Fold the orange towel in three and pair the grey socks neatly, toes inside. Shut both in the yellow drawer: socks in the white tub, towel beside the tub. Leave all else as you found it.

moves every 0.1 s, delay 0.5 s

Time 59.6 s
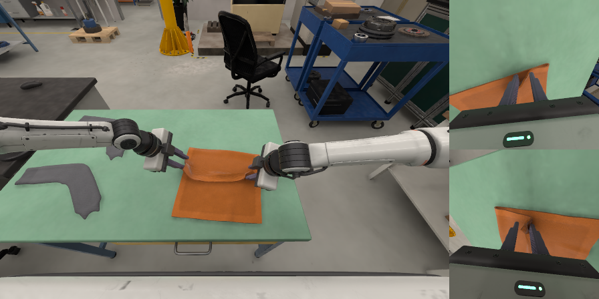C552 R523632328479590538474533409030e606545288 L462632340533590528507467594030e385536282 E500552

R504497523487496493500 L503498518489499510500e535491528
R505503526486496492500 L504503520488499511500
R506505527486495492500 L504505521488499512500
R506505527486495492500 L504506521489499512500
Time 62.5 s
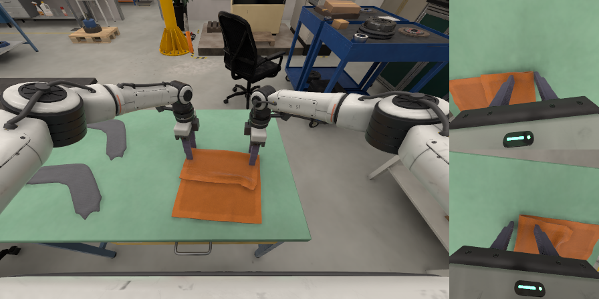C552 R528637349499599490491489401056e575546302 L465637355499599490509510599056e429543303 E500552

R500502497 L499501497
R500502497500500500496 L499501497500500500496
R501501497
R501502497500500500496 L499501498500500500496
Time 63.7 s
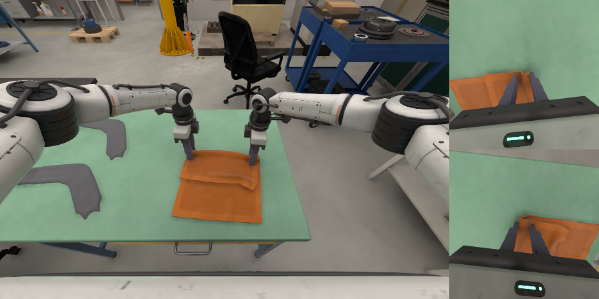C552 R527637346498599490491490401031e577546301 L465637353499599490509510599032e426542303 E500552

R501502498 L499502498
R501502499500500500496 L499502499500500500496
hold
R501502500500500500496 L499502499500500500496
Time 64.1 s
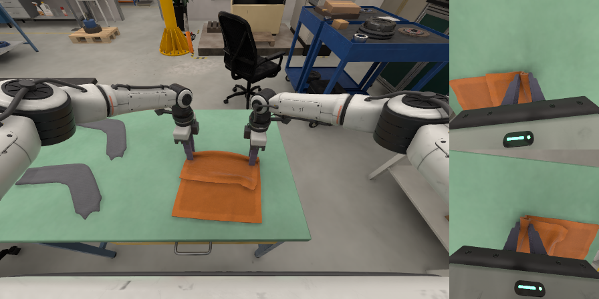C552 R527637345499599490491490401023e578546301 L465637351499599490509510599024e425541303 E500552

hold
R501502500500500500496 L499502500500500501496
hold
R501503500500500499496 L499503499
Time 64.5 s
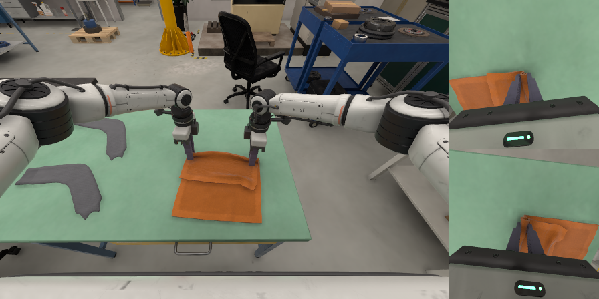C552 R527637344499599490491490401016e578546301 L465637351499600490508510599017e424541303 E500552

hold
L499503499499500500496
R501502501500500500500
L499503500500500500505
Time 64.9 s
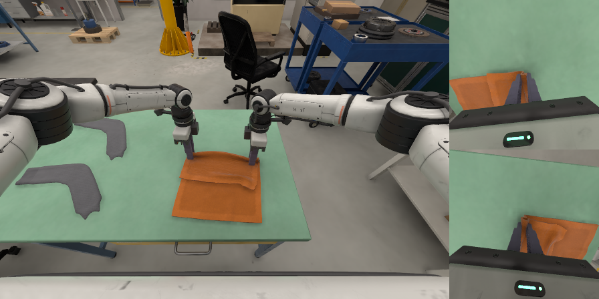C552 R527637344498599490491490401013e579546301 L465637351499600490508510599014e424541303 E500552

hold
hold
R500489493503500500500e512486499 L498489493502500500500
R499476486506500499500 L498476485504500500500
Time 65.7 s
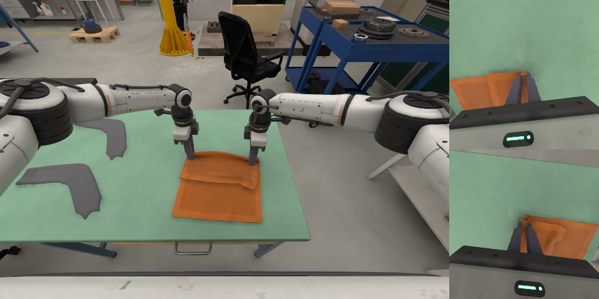C552 R527637344499600490491490401013e578546301 L465637351499600491509509599013e424541302 E500552

R498481469503500499497 L497481469503500500500e480481488
R497485467502500499500 L497485467502501500500e480484487
R497492468502500500497 L497492466502501499500
R497499468503500500500 L497498467503500499500
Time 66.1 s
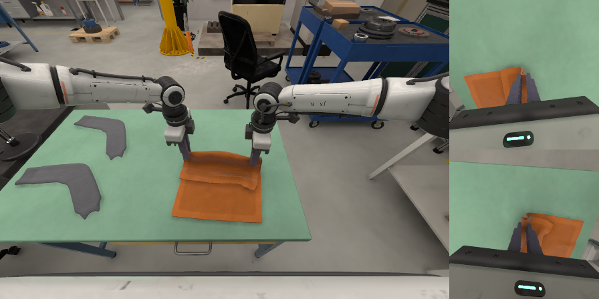C552 R526624335500600500491500400012e587535299 L464624342499600500509500600012e412529299 E500552

R497505469504500499500 L498505468504500500500
R497510470504500499500 L498510469504500500500
R498514472503500500497 L498513471503500500500e488513495
R498515475503500500500 L498516473503500500500e481540493
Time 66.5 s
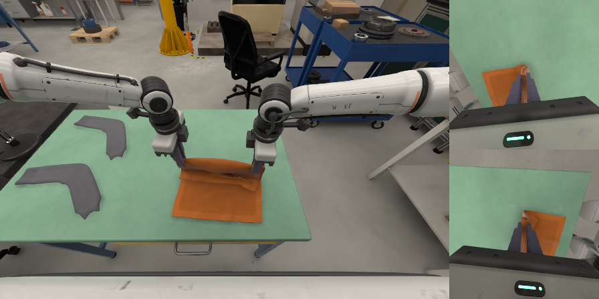C552 R525616322500600505491505401012e593528296 L463616328500600505509495599012e403520294 E500552

R498516478503500499500 L499517477503500499500
R498516482503500499500 L497516482503500499500e481566482
R498517485503500500500 L498516485503500500500e484568479
R499517487503500500523 L496518487503499500523e490550480
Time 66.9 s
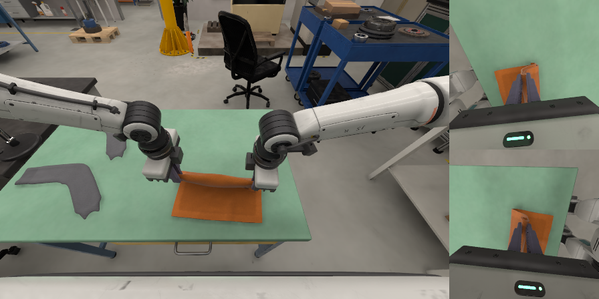C552 R524619308501599512491512401012e595528296 L462619314501599511509489599012e396518290 E500552

R500515489 L498515490503500500500e495530486
R500511491501500500500 L500511491e498521490
L500505495501500500500e499512494
R500500499
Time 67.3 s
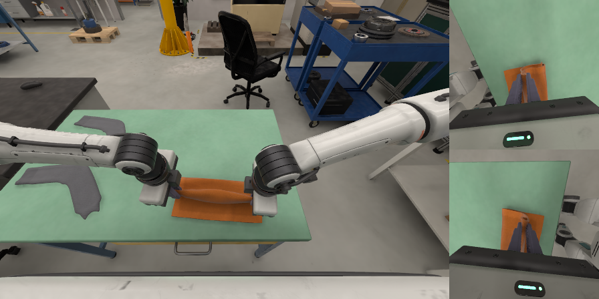C552 R523626299502599517491517402012e592533297 L461626304501599516509484598012e388539285 E500552

R500498500 L500498500
R500495500 L500495500
R500481500497500500500 L500481500497500500500
R501466500494500500515 L499466500494500501515
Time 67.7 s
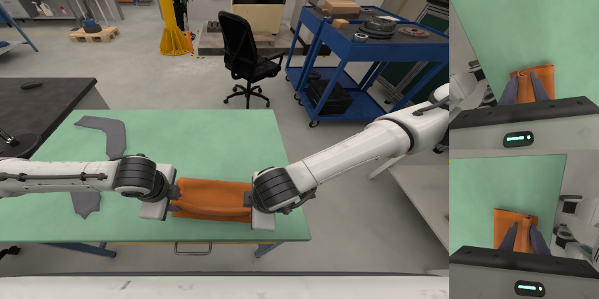C552 R523632294502598520491520402035e590538298 L460632300501598519509481598035e385556278 E500552

R505460502494500501500 L497460502493500501500
R512461504494500501500 L493461503494500501500
R524467508495500500500 L485466505495500501500e490478496
R533472511496500500500 L479472507496500500500
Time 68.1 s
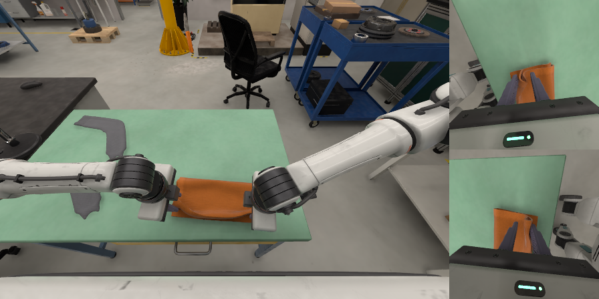C552 R523630294502598519491519402035e590537298 L460629299501598519509481598035e385556278 E500552

R537475512497500500500e537486470 L476476509497500500500
R539477514498500500500e534489468 L474477509497500501500
R541477514498500499500 L473477510497500501500
R541477514497500499500 L474477510
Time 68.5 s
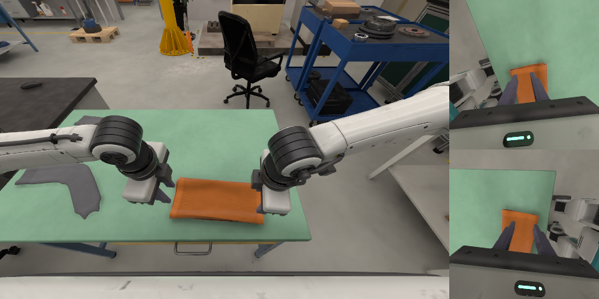C552 R527613296501599510491510401050e597527294 L458612301500600510509490599043e384548279 E500552

R540477514497500500500 L474477509498500501500
R540477513498500500500 L474477509497500501500
R541477513498500499500 L474477509
R538478513498500499500 L476478509498499500500
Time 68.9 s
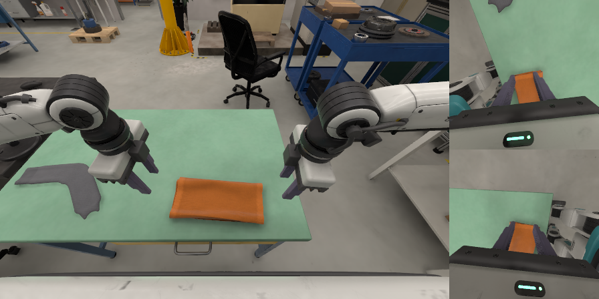C552 R544601301500600506491506401050e614521281 L447601304500600505509495599050e378541274 E500552

R523487508 L485487505
L495496502
hold
hold
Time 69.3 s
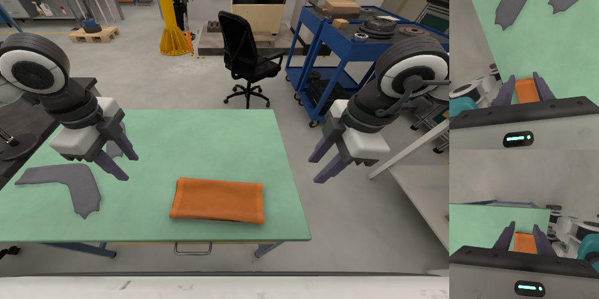C552 R562591307499600502491502400050e625521267 L435590309500600501509499600050e374536268 E500552

hold
hold
hold
hold
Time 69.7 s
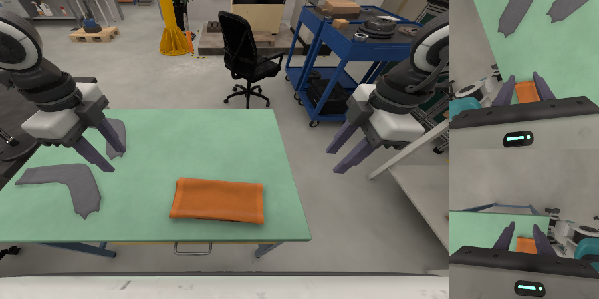C552 R570586310500600501491501400050e628521261 L430586311500600500509500600050e372534265 E500552

hold
B500500498
B499500494
B498500489
B497500483
B496500476
L501500500 B495500470
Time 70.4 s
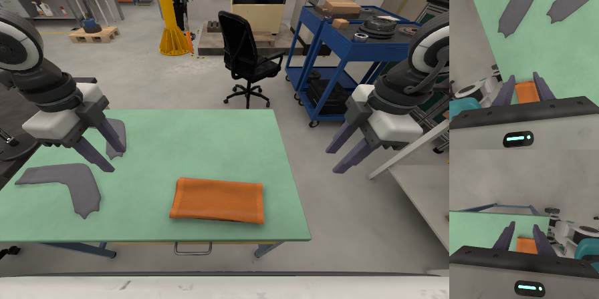C552 R570586310500600501491501400050e628521261 L430586311500600500509500600050e372534266 E500552

L501500500500501500500 B494500464
R500500499 B493500459
B493501454
B492501449
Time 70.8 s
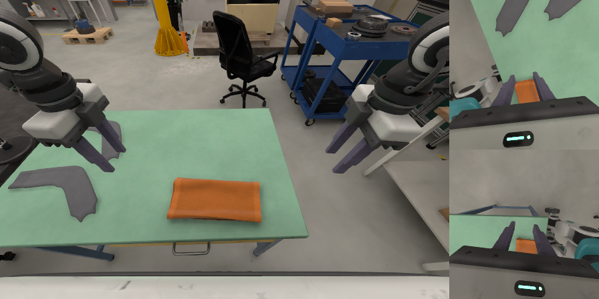C552 R570586310500600501491501400050e628521261 L430586311500600500509500600050e372534266 E500552

R500500500 L500500501 B491500444
R501500500 B490500440
B490501436
B489501432
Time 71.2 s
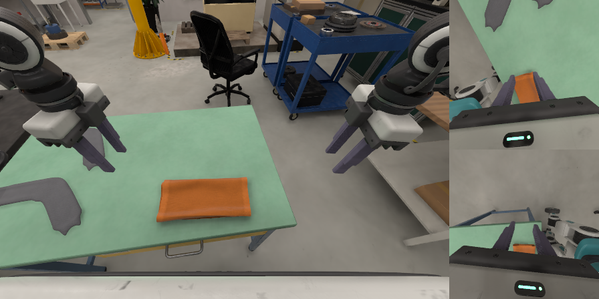C552 R570586310500600501491501400050e628521261 L430586311500600500510500600050e372534266 E500552

L500500500 B488501429
B488501426
R501500499 B488501423
B487501421
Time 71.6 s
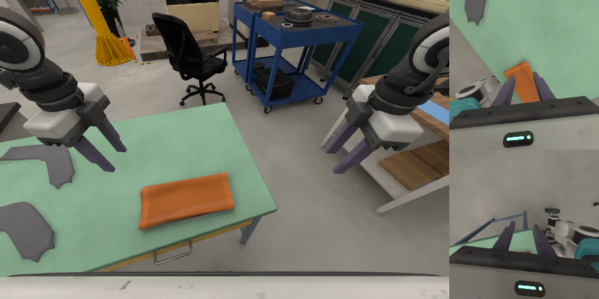C552 R570586310500600501491501400050e628521261 L430586311500600500510500600050e372534266 E500552

B487501420
B487501418
B487501417
B487501417
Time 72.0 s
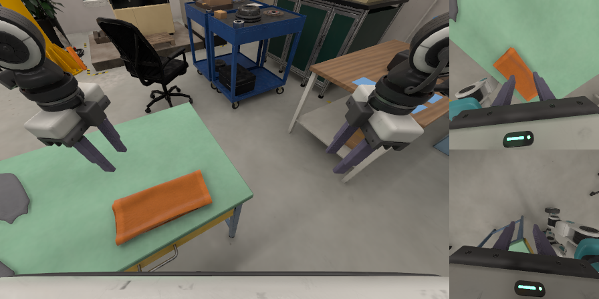C552 R570586310500600501491501400050e628521261 L430586311500600499509501600050e372534266 E500552

B486501418
B486501418
B487501419
B488501420
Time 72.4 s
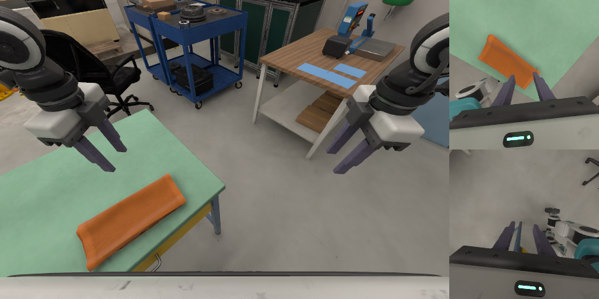C552 R570586310500600501491501400050e628521261 L430586311500600499509501600050e372534266 E500552

B488501422
B488501424
B488500427
B488500430
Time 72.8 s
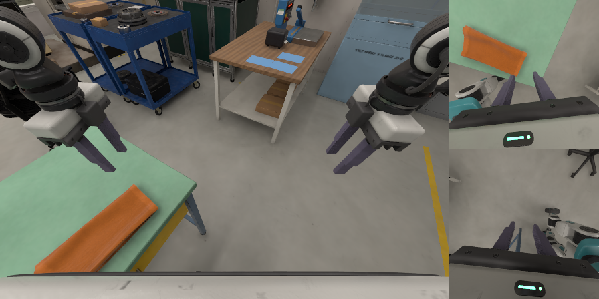C552 R570586310500600501491501400050e628521261 L430586311500600499509501600050e372534266 E500552

B489501434
B490501438
B491500442
R499500500 B492500447
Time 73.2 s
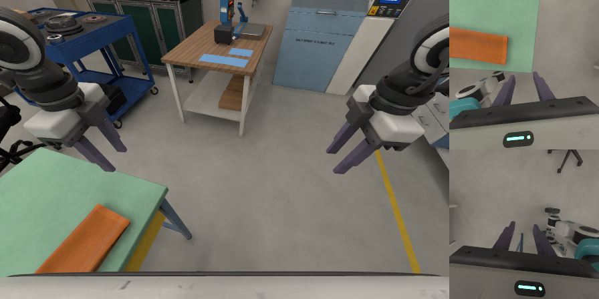C552 R570586310500600501491501400050e628521261 L430586311500600499509501600050e372534266 E500552

L500500500 B492501451
B493501456
B494500462
R500500501 B495500468
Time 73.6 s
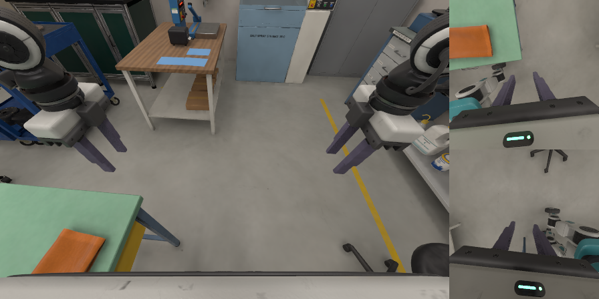C552 R570586310500600501491501400050e628521261 L430586311500600499509501600050e372534266 E500552

L500500500 B495500473
B496500479
L499500499 B498500485
R499500501 B499500491
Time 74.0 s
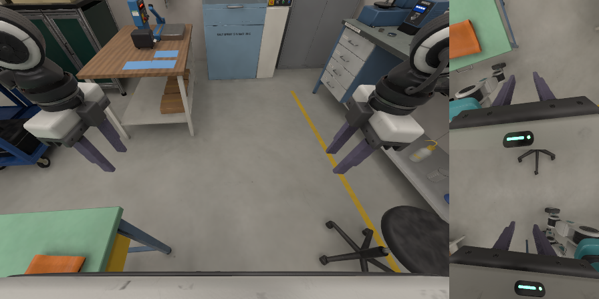C552 R570586310500600501491501400050e628521261 L430586311500600500509500600050e372534266 E500552

B499500497
B495500502
B489500505
B482500507
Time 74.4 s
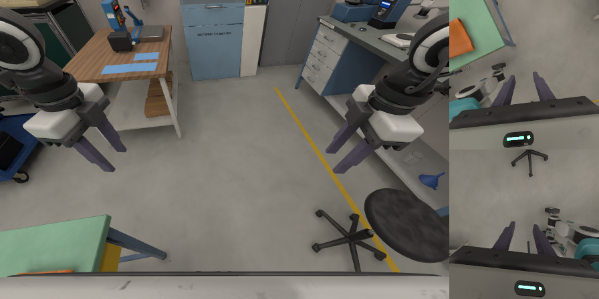C552 R570586310500600501491501400050e628521261 L430586311500600500509500600050e372534266 E500552

B474500510
R500500499 B467499513
B461499516
B455499518
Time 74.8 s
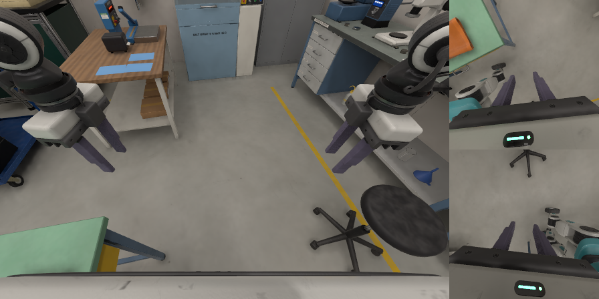C552 R570586310500600501491501400050e628521261 L430586310500600500509500600050e372534265 E500552

B450499520
L499500499 B445499522
B441499524
B437499526
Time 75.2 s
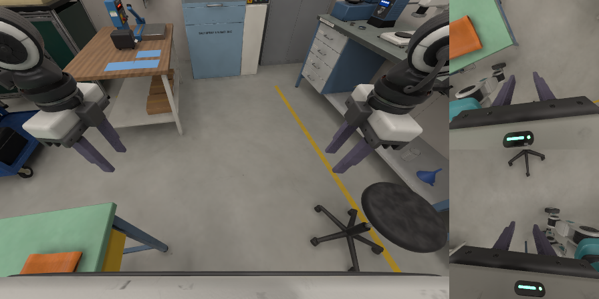C552 R570586310500600500491500400050e628521261 L430586310500600499509501600050e372534265 E500552

B435498527
B432498528
R500500500 B431498529
B430498529
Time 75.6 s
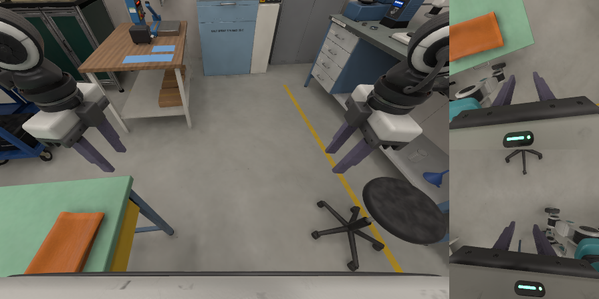C552 R570586310500600500491500400050e628521261 L430586310500600500509500600050e372534265 E500552

B430498528
B431498528
B433498528
B435499527
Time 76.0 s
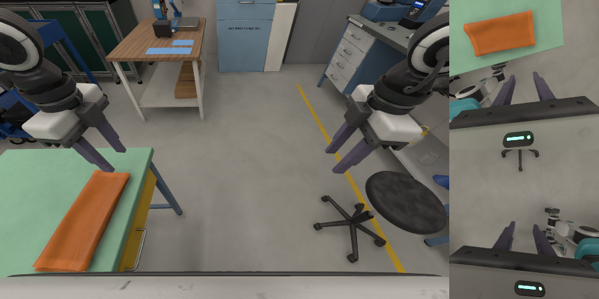C552 R570586310500600500491501400050e628521261 L430586310500600500509500600050e372534265 E500552

B438499525
B442499524
B446499522
B451499520
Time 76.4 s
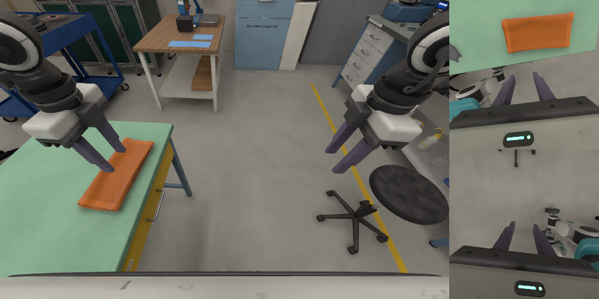C552 R570586310500600501491501400050e628521262 L430586311500600500509500600050e372534265 E500552

B456499518
B463499515
L501500501 B469500512
B476500510
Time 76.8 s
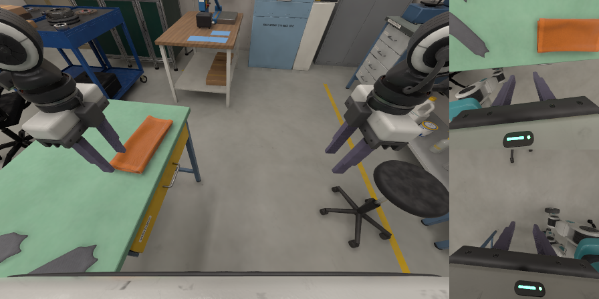C552 R570586310500600501491501400050e628521262 L430586311500600500509500600050e372534266 E500552

B483500507
B490500504
hold
hold
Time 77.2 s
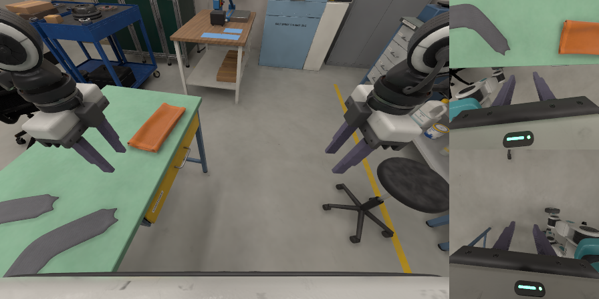C552 R570586310500600501491501400050e628521262 L430586311500600500509500600050e372534266 E500552

hold
B500500503
B501500509
B503500516
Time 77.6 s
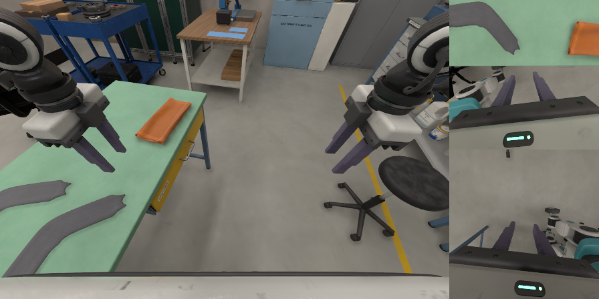C552 R570586310500600501491501400050e628521262 L430586311500600500509500600050e372534266 E500552

B505500524
B507500531
R499500500 L499500500 B508500538
B510501545
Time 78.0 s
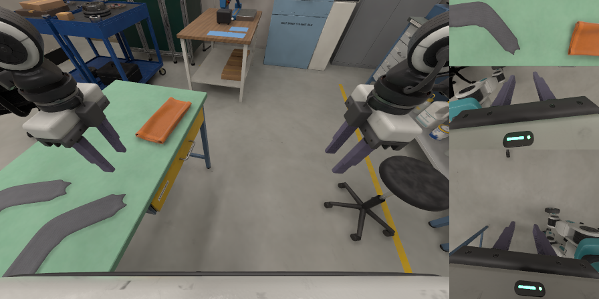C552 R570586310500600501491501400050e628521262 L430586311500600500509500600050e372534266 E500552

R499500501 B511501551
B513501557
L500500499 B514501562
B515501566
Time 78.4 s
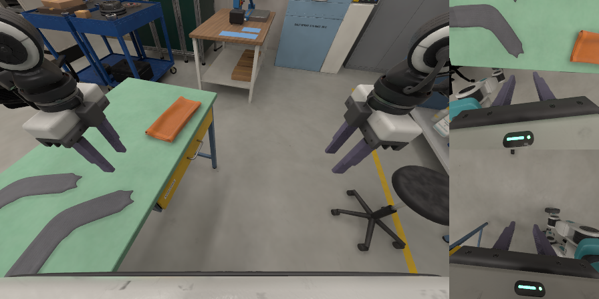C552 R570586310500600501491501400050e628521262 L430586311500600500509500600050e372534266 E500552

B515501571
L499500500 B516501575
B517501577
B518501579
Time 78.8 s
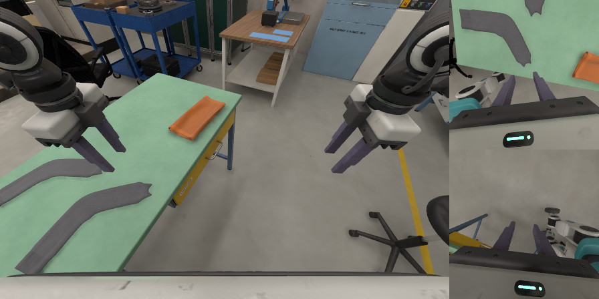C552 R569586310500600501491501400050e628521262 L430586311500600500509500600050e372534265 E500552

B518501580
B518501581
B518501581
B518502581
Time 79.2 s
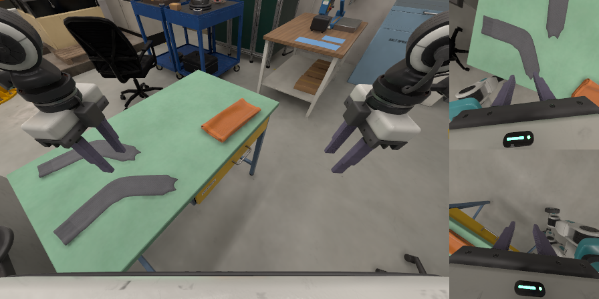C552 R569586310500600500491500400050e627521262 L430586310500600500510500600050e372534265 E500552

B518502579
B517501576
B516501573
B515501570
